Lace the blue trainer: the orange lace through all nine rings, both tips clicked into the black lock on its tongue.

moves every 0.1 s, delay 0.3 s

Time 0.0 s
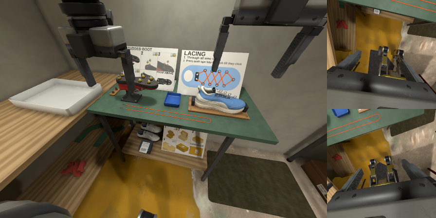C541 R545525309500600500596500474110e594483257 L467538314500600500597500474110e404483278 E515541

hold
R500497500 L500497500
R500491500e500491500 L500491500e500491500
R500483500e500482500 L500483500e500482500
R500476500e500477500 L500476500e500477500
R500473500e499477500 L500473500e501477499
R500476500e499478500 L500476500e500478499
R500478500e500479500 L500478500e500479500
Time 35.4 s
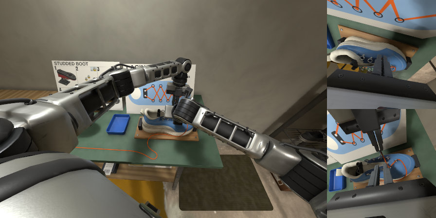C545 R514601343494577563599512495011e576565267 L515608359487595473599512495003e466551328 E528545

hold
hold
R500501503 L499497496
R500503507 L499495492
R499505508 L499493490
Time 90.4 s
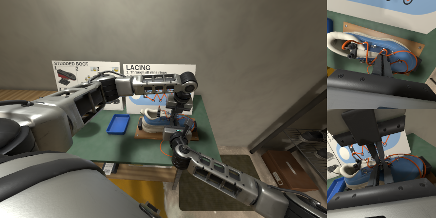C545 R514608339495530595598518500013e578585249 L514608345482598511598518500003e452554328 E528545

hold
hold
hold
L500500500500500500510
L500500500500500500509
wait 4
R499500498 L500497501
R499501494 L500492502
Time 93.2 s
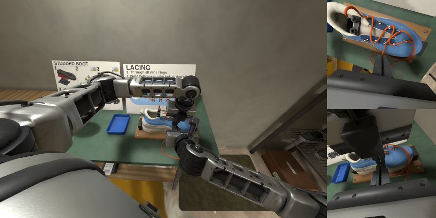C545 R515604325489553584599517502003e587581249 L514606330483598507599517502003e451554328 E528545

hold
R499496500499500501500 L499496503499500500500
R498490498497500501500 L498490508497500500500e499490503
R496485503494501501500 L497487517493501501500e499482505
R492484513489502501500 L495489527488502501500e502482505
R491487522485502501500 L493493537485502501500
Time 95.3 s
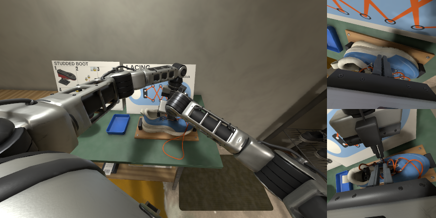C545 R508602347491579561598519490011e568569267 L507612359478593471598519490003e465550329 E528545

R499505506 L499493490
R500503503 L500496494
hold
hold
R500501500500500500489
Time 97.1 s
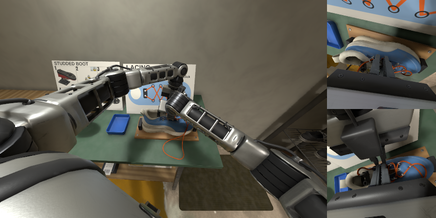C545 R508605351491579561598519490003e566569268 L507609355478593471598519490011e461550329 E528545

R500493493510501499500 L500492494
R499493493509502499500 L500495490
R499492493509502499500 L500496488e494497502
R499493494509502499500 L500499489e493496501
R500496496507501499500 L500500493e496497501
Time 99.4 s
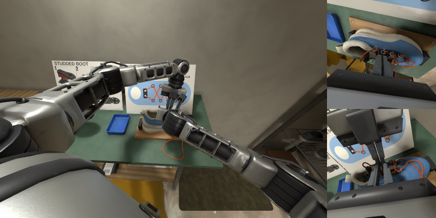C545 R508600345496560580597520490012e571574263 L507603349478593471598520490003e456547330 E528545

R495503492508502500500 L496498500515503499500
R494505494509503501500 L496498500517504500500
R494505494509503501500 L496498500517504500500
R494505493508502501500 L497498500516504500500
R494505493508502501500 L496497501516504500500
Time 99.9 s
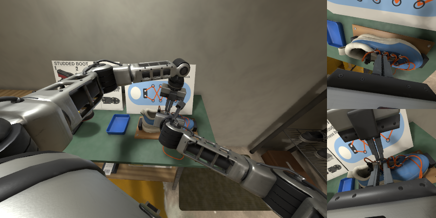C545 R506600340499550587597522489012e570579259 L506602350478597493597521489003e450546330 E528545

R494505493509503501500 L496497501516504500500
R494504494509503500500e493507495 L496497500517504500500
R494505494509503500500e493506496 L496498499517504500500
R495507495508502501500 L497500498516503500500
R495510496507502501500 L498504494514503500500e497499500
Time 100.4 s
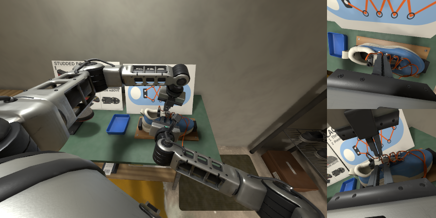C545 R502603336503535593596525488012e567584255 L504601350479595525596525489003e444545330 E528545

R496511499506502500500 L498508492511503500500e498503499
R498507500 L499506494506502500500e499504499
R500502500501500500500 Le500501500
L500501500500500500500
L500500500
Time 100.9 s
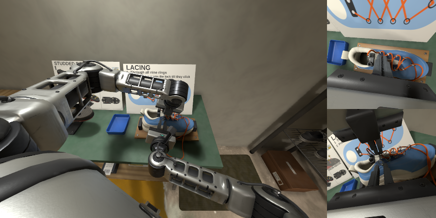C545 R500607335506524597595527487012e563587253 L503603348481587546596527490003e442546330 E528545

hold
L499500496502500499500
R500501501 L498501493503500499500
L497503491503500500500
L497504491
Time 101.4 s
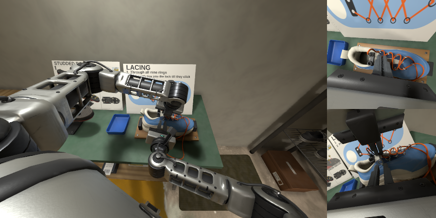C545 R500607335506524597595527488012e563587253 L503603347482586547596526490003e442546329 E528545

R500499503 L499504493497500501500
R501498506 L500503496493500501500
R502498507 L500502499492500502500
R502498507 L499502499493500502500
L499502499495500501500
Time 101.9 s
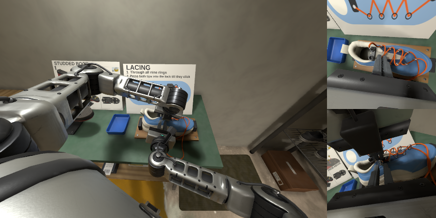C545 R501607336506524597595527488012e563587253 L502605343481587546596526489003e442547329 E528545

hold
hold
R500500500500500500488
hold
hold
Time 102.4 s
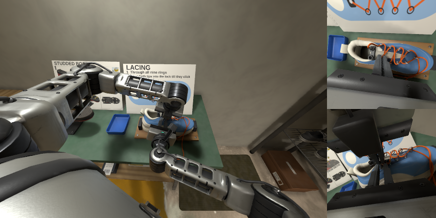C545 R501606338506524597595527488012e563586254 L502605343480590540595527487003e442547329 E528545

hold
hold
hold
L499501500500500500510
L499501500500500500506
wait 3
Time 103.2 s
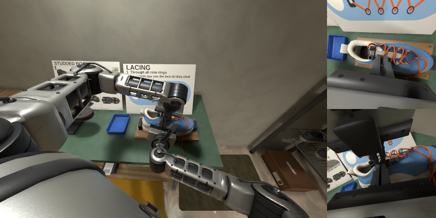C545 R501606338506524597595527488003e563586254 L502605343480590540596527488011e442547329 E528545

hold
R499501498 L500497501
R499502495 L500491502
R498502493 L500488500500499501500
R498502492498499500500 L500489497498498500500
R498500492496497499500 L499492492496498499500
R498498492494496499500 L496495487495497499500
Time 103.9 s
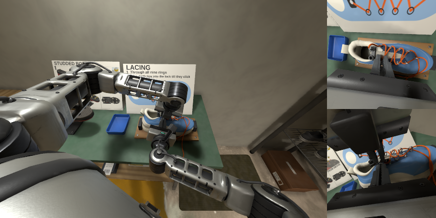C545 R501607337506524597595527488003e563587253 L502603344480590540595527488009e442546329 E528545

R499497491487493498500 L497503484488493498504
R503497489476486495500e525482510 L499517484476486495500
R505497489475484494500e525482509 L501521488473484494500
R503497491484489496500e513493502 L502514492483489496500
R501499494492496499500e503501498 L501506495493496498487
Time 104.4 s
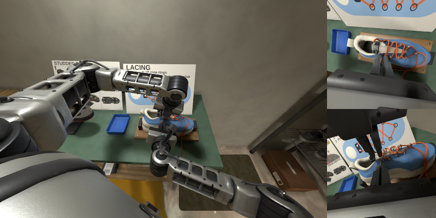C545 R500606332498539592597523492003e570584255 L501601338480595524597523492013e440547329 E528545

R500500497497499500500
hold
hold
hold
hold
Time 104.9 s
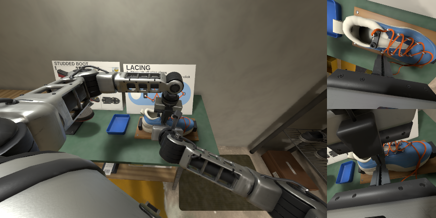C545 R502606329489558581598517501003e573582255 L501607334483599500599517501004e439549328 E528545

R500500499500500500510
R500500499500500500509
hold
hold
R501500495 L500500495
R501500484500500499500 L500500485
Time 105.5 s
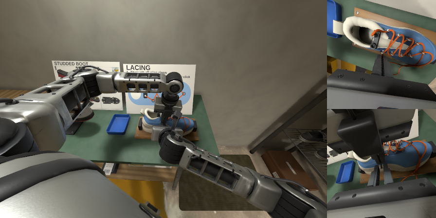C545 R502606329489558581598518501012e573582255 L501607335483599500599517501003e439549328 E528545

R500500473 L500501476500500499500
R500500468500500499500 L500501472
R501500467500499498500 L500500471499500498500
R502500468501498498500e510504490 L500499472500500498500e499500500
R506499472502492499500 L500498480501500498500
R514496480503482499500 L500496494504500499500
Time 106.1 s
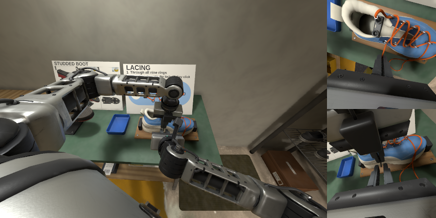C545 R502605317489558581599516502012e576586250 L501607325484599501599516501003e438551327 E528545

R520494485504473499500 L500494505506501499500
R522492488504470499500 L499493511508501499500
R521490493505471500500e555455483 L498492514512502499500
R519488501507475502500e543456486 L497490519520504498500
R516487508507480503500 L497488521526507496500
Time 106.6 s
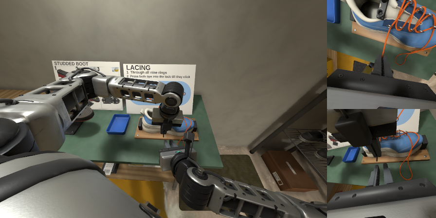C545 R508604305467554577594513531012e599577241 L501605320487599508599513501003e437550328 E528545

R513488513507485503500 L496486521529508496500
R509489516507489504500 L496487520529507496500
R506490517506492504500 L497488519529507495500
R502492517505494503500 L497490518529508494500
R497494516505495503500 L497492517529508493500e489503496
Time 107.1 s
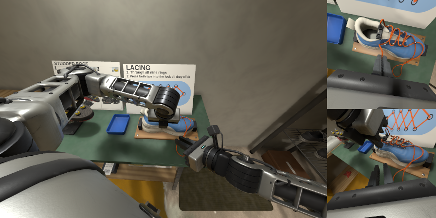C545 R517598308438544565575509565012e613559237 L500599330495588548600508495003e434547327 E528545

R494496516505496503500 L497492516529508493500e490505495
R493496517505497503500 L497491515529508492500e488506494
R494497516504498503500 L497492514529508492500e488507494
R495497514503498502500 L497493513529508492500e488512492
R496498510502498502500 L498495511527508492500e488516490
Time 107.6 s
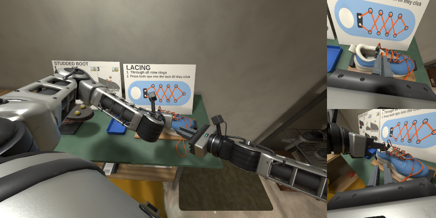C545 R516594317429534562568507573012e611558242 L498594339513551585599502484003e428550325 E528545

L498498509524507493500e488517489
L498500506518505495500e492515490
L499500502509502497500
hold
hold
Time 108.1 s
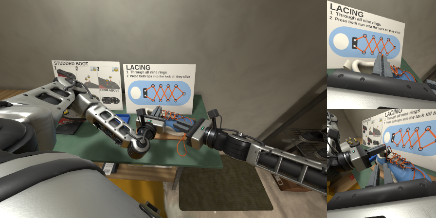C545 R514593322426529561565506576012e609559244 L496593345529505596596500471003e423557320 E528545

hold
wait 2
L500502500
L499504499
L499505499
L499506500
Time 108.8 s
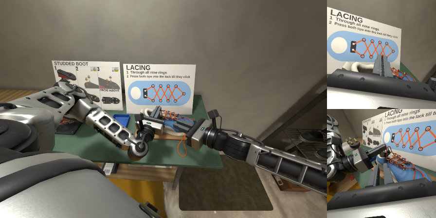C545 R514593322426529561565506576012e609559244 L496593345530500595595500470003e423558319 E528545

L500506500
L500507500
R500500501 L500508500
L500509500
L500509500
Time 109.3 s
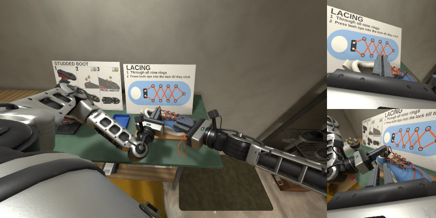C545 R514593322426529561565506576012e609559244 L496595345530499596596500470003e423559319 E528545

hold
hold
L500502501
L500499501
hold
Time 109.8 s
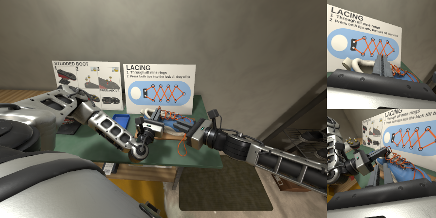C545 R514593322426529561565506576012e609559245 L496596345530498596596500470003e424560319 E528545

L500499500
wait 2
L500500500
L500501500501500500510
L500502500500500500509
hold
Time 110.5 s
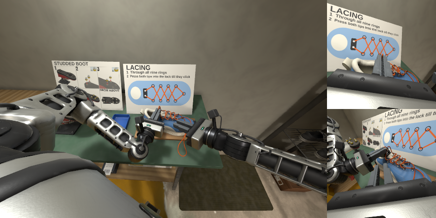C545 R514593322426529561565506576012e609559244 L496596345530500595595500470003e423560319 E528545

hold
R502500499500500500506 L500500499
R511498497 L498499493
R521495494500500500506 L496497487e493506494
R528493492 L496496485495498501500
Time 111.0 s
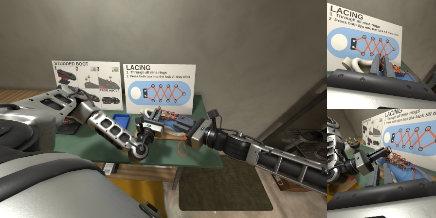C545 R514593322426529561565506576018e609559244 L496596345530500595595500470012e423560319 E528545

R529493491501500500503 L499496487489495503500
R526494493 L504497494481492504500
R522495494500500500504 L507498499475490505503
R519496495 L508497499472490505500
R519496495500500500503 L508497496471491505507e516491511
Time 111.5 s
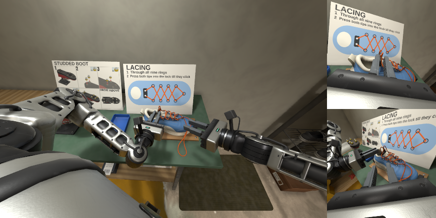C545 R528590318426528562565506575027e617551236 L495595339523516596597499477012e422561318 E528545

R519496495 L508494493470493505500
R518495495500500500504 L508491489469495504511
R517496494 L507489485469496503500
R517496495 L507489483470497503507e511486509
R516497496 L506489484473498503500e510482509
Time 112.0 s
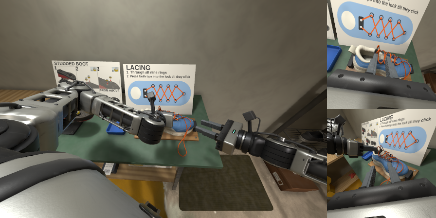C545 R538587315427528562566506575038e621545230 L499592336507565576600499492033e429557323 E528545

R512497497 L505490487478498502500e507480508
R507498498 L503494492487499501500e503486505
R502499499500500500503 L501498497495500500500e500493502
hold
hold
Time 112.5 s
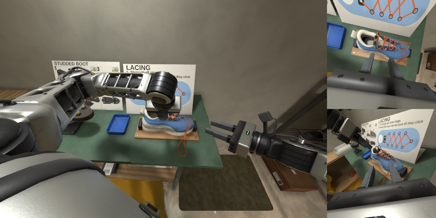C545 R545586313426528562565506575038e623541225 L503586329502590543600500496040e434549327 E528545

hold
hold
hold
hold
hold
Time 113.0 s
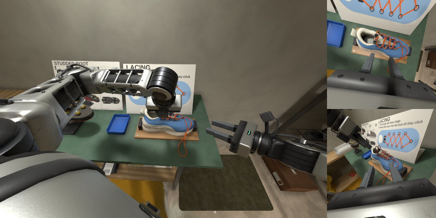C545 R545585313427528562566506575041e623541225 L502586329502591542600500496040e433548327 E528545

hold
hold
hold
hold
hold
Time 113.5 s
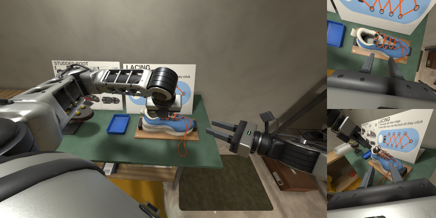C545 R545586313427528562566506575041e623541225 L502586329502591542600500496040e433548327 E528545

done
